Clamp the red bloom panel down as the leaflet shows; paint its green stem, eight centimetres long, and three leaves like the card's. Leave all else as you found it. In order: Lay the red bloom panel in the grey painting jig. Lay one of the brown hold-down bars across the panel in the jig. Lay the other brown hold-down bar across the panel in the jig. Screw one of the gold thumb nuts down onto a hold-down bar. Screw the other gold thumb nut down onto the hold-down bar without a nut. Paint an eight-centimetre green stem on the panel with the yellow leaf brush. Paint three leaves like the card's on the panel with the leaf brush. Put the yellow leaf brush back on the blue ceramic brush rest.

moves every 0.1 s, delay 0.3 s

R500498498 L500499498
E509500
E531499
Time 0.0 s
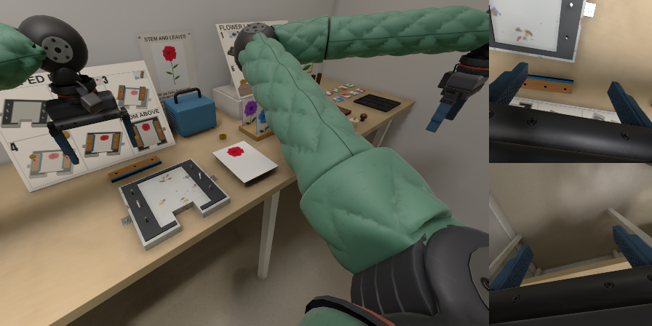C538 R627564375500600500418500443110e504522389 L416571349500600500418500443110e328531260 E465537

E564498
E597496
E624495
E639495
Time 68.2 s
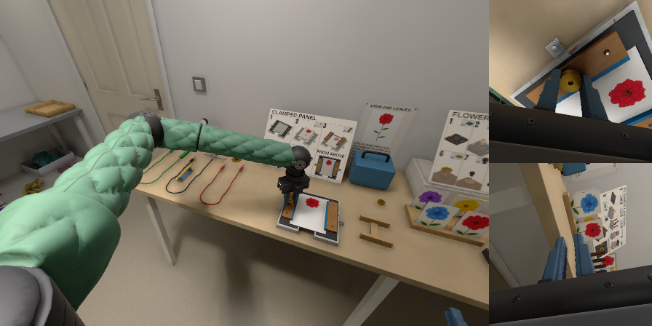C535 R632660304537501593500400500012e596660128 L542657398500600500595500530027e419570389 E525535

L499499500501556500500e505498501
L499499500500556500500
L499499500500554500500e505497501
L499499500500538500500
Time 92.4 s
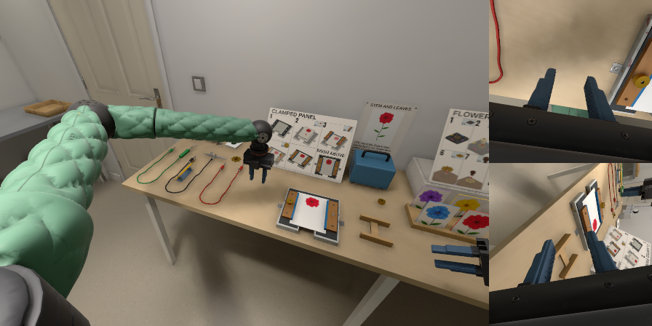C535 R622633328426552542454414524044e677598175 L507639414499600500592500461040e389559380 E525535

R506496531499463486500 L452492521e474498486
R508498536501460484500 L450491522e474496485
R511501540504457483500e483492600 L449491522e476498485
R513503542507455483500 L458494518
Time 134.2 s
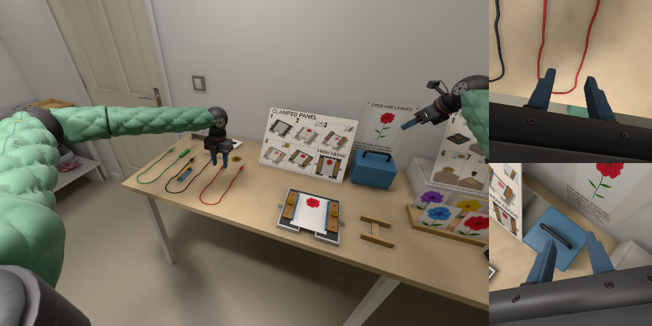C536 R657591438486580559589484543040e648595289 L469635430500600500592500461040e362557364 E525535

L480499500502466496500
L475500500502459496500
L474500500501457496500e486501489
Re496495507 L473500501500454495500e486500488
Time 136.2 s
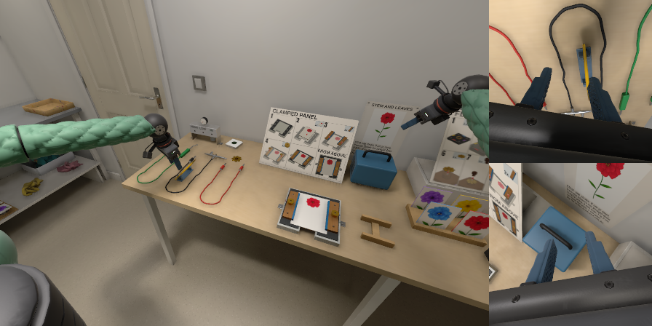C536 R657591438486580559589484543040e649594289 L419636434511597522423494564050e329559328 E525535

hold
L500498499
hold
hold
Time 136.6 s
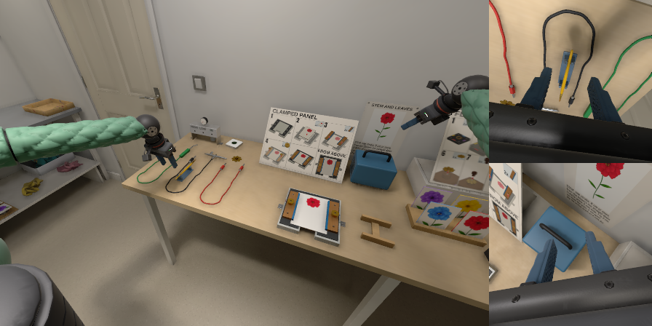C536 R657591439486580559589484543040e649594289 L413636434510596524407500538050e327559325 E525535

hold
hold
L501497498
hold
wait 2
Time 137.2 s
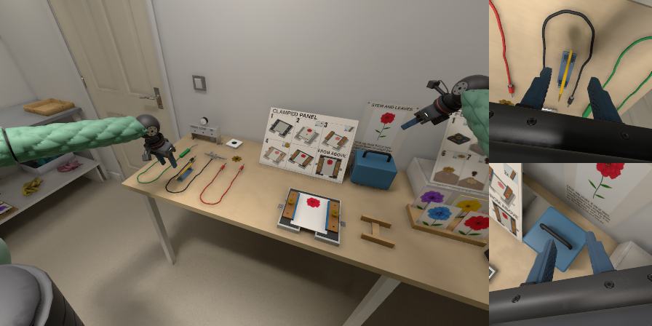C536 R657591438486580559589484543040e649594289 L413636434510597524407500537050e326559325 E525535

L502503503502500500480
L504508509504500499500
L508516517506500498500
L510523524508500497500e515504524
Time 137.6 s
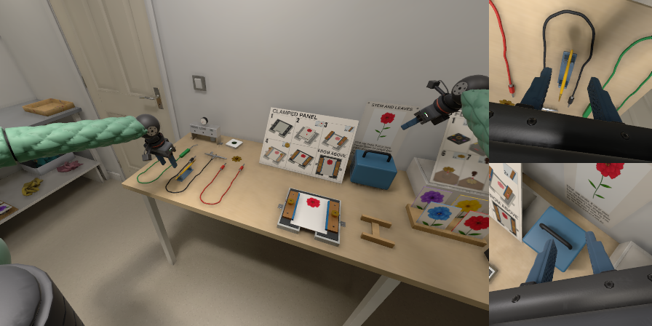C536 R657591438486580559589484543040e649594289 L413636434510596524407500537050e326559325 E525535

L512527526508500497500e517504525
L511526526509500497500
L509526520507500497500
L506523512505499498500
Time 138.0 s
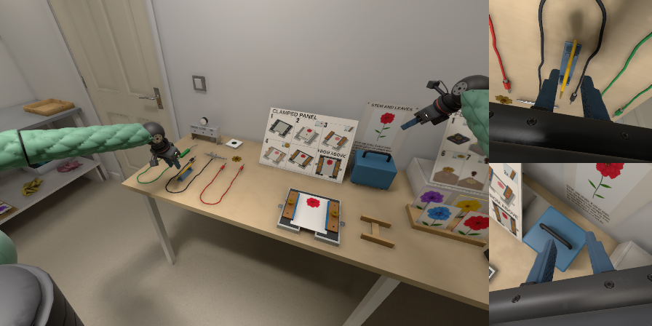C536 R657591439486580559589484543040e649594289 L416645443513594533407500537030e329561329 E525535

L504519505
L501517500
L500511499
L501507499
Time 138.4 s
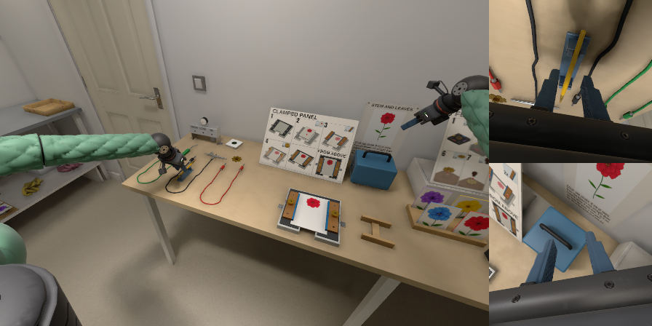C536 R657591438486580559589484543040e649595289 L420656450516590541407500536030e334563335 E525535

hold
hold
L500498498
L500498498500500500469
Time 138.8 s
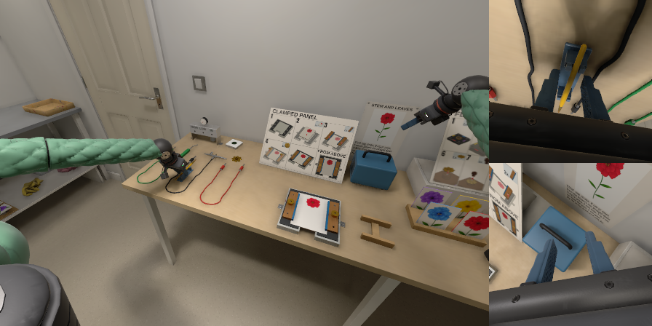C536 R657591438486580559589484543040e649595289 L420661451516590541407500536030e335564337 E525535

hold
hold
hold
hold
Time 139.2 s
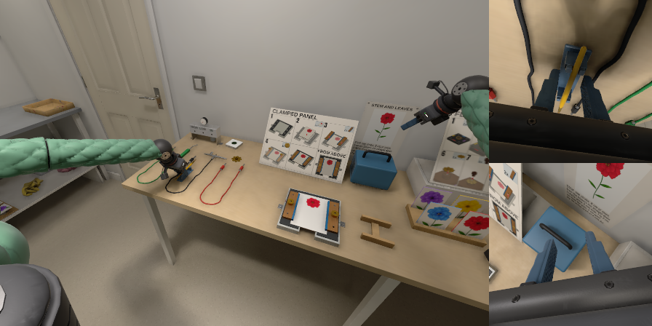C536 R657591438486580559589484543040e649595289 L419661451516590541407500536030e335564337 E525535

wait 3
L500492499
L501485499
L502475499499499499500
L505467500497496498500
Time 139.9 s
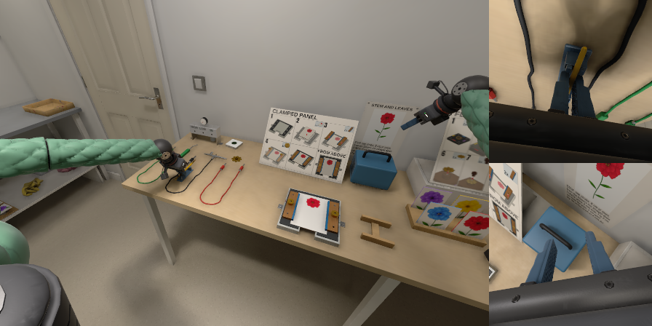C536 R657591438486580559589484543040e649594289 L420661451516590541407500536006e335564337 E525535

L513465503492489495500
L523468507486482491500e521496527
L534471511480476486500
L542474514478471481500
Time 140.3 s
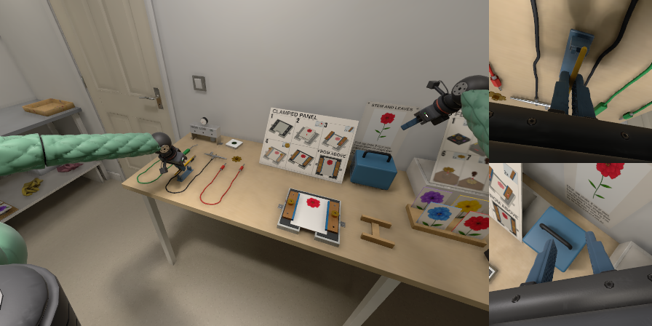C536 R657591438486580559589484543040e650595289 L420653451516590540406502534006e334563335 E525535

L545479515479470478500
L547480517482470476500
L549482519485469473500
L550484520488469472500e524509522
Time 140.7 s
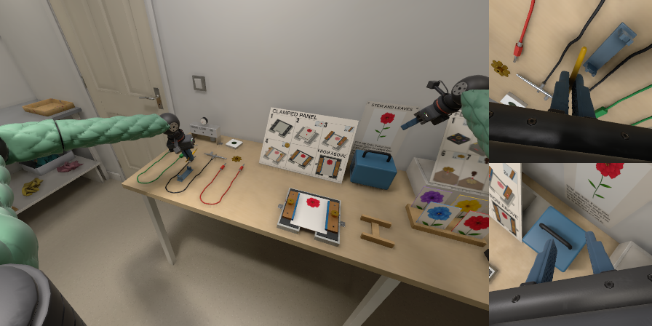C536 R657591438486580559589484543040e649594289 L433641456524595522403525497006e342561346 E525535

L549486523492469470500e519510516
L549488524496469470500
L548492525499469470500
L545494524502470471500
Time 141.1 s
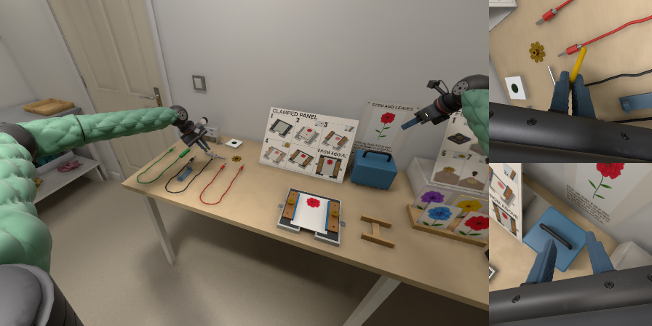C536 R657591438486580559589484543040e649594288 L454634464550585516431551449006e351563354 E525535

L530496517503479479500
L514497507503490490500
L505498501503495496500
L505498500502496497500
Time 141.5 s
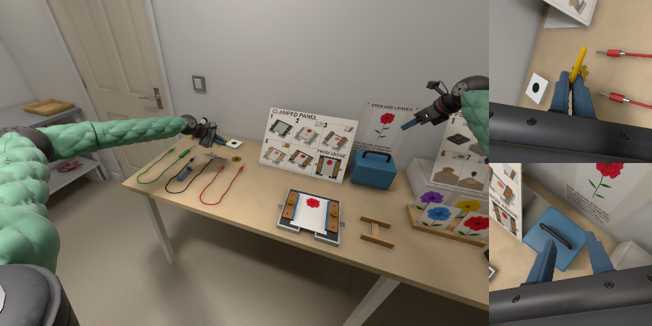C536 R657592438486580559589484543040e649595288 L474631475569560541486567427006e355569357 E525535

L505498501502497497500e511501509
L506499502501497497500e512503509
L506498502501496497500
L506498501501496497500
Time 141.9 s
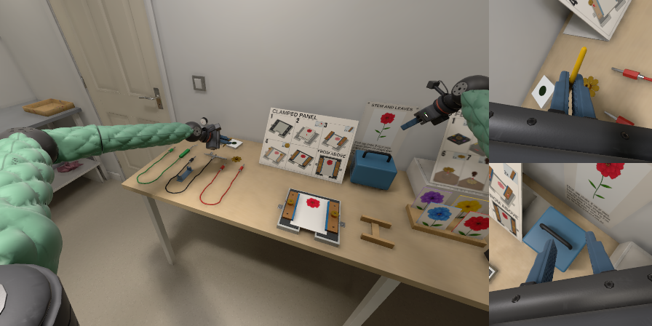C536 R657592438486580559589484543040e649595288 L477631477570551550500570428006e356569358 E525535

L506498500502497497500
L507498500501496497500
L507499499501496497500
L508497499501497497500
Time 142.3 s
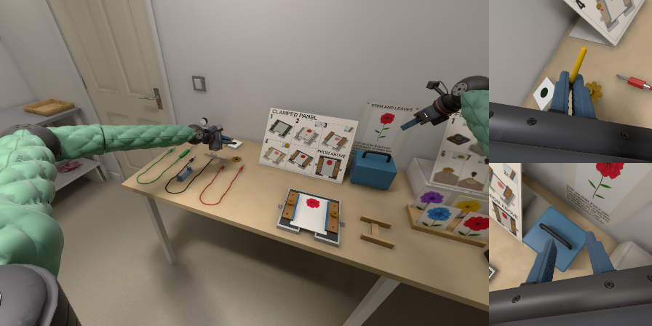C536 R657592438486580559589484543040e649595288 L480632479570546554508570429006e358568360 E525535

L509498497501497497500e511507508
L511499497501497497500e509522505
L507500499501496497500
L503500501502495496500
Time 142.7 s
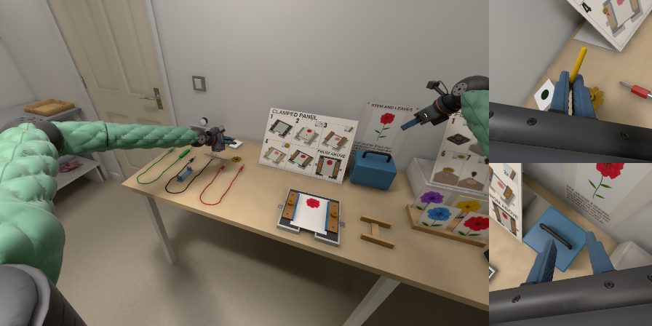C536 R657592438486580559589484543040e649595288 L482632480569542558515571431006e360564362 E525535

L504498502502495496500
L506498503502495496500
L507498503502495496500
L506500502503496496500
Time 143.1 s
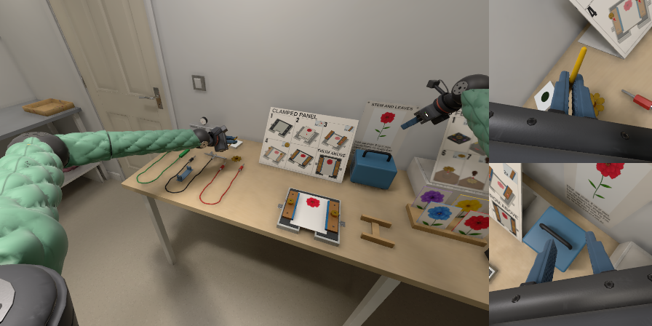C536 R657591438486580559589484543040e649594288 L484632481568538563522571433006e360576360 E525535

L504499502502496496500
hold
L501498498501499499500
hold
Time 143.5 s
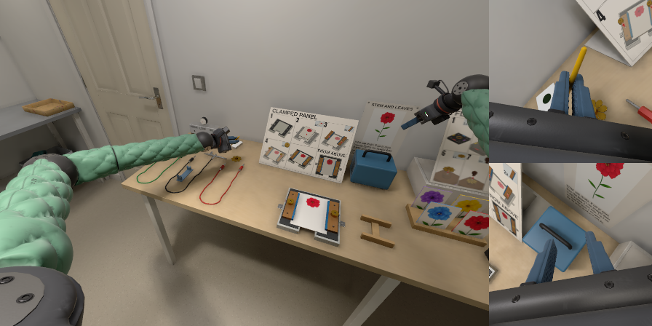C536 R657591438486580559589484543040e649594288 L487632483566533568530571436006e361591357 E525535

hold
L502499505
L503500512e518503512
L505501520e524503516
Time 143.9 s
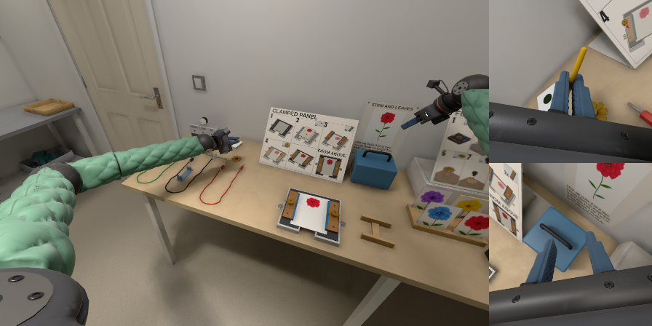C536 R657591438486580559589484543040e649594288 L487632484565531570533571438006e362596356 E525535

L507504524e529501520
L508503527e531494523
L509503525500500500500e531484525
L507501521e529480524
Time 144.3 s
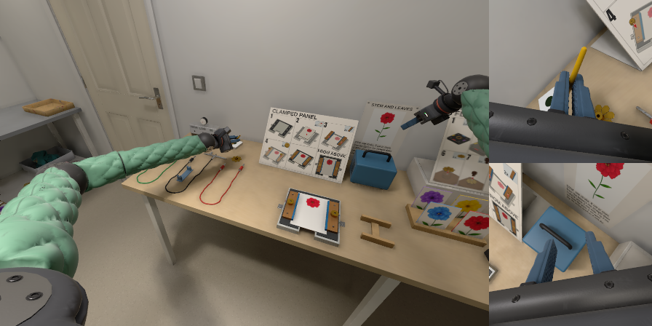C536 R657591438486580559589484543040e649594289 L488633489565530569533571438006e366597359 E525535

L506500519e528486520
L504501517e528501515
L504504512
L503507506
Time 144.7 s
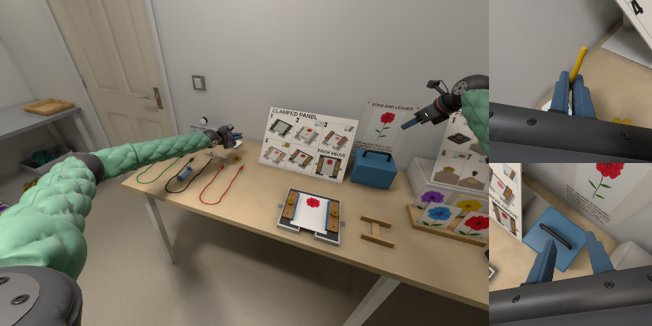C536 R657591438486580559589484543040e649594288 L491635500566530569533571438006e375592366 E525535

L502507501
L502503498
L501500496
L501498496
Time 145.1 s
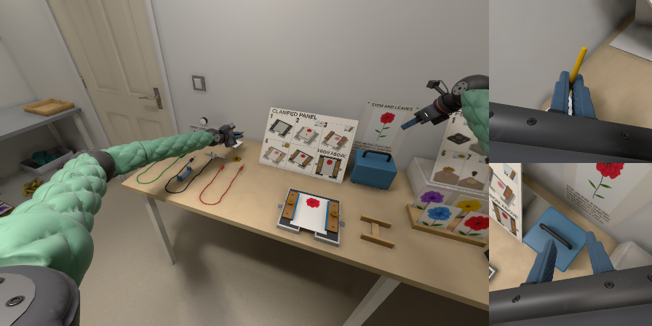C536 R657591438486580559589484543040e649595288 L492638508565531569533571438006e381593369 E525535

hold
hold
hold
hold
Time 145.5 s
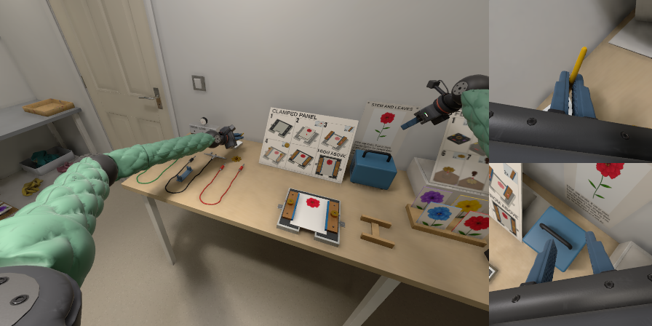C536 R657591438486580559589484543040e649595288 L492640508565530569533571438006e382596369 E525535

hold
hold
hold
hold
hold
